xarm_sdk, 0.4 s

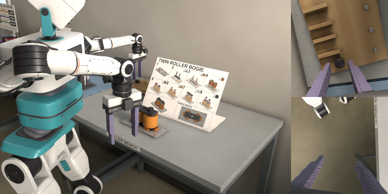R 421 -128 967, 0 0 -100, 61 79 0, 83. L 142 792 850, 0 0 -100, -38 -93 0, 44. Base. Camera 779 -967 1519, -29 87 -40, 95 32 1
right.set_servo_cartesian([421.3, -128.3, 967.4, 180.0, 0.0, 142.5])
right.set_gripper_position(551)
left.set_servo_cartesian([141.6, 791.8, 850.0, -179.8, 0.1, -22.2])
left.set_gripper_position(293)
base.move(0.0, 0.0, 0.0)

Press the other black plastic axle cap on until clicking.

left.set_servo_cartesian([140.9, 792.6, 827.5, -179.8, 0.1, -22.2])
left.set_gripper_position(27)
base.move(0.0, -0.1, 0.0)
